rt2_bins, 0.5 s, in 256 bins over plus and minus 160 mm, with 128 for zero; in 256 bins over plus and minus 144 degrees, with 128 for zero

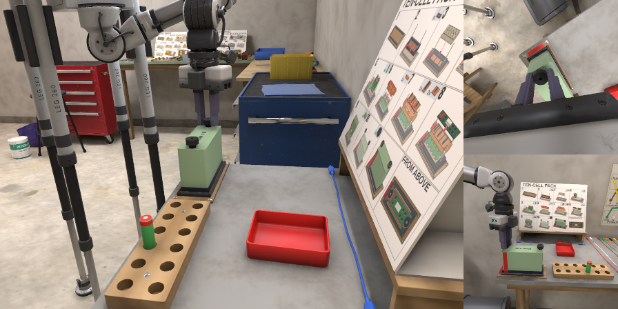R 675 45 125, 0 0 -100, 93 37 0, 24. Camera 1273 -373 327, -72 59 -37, 64 77 -3

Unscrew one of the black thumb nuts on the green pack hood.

0 128 128 128 128 128 129 164
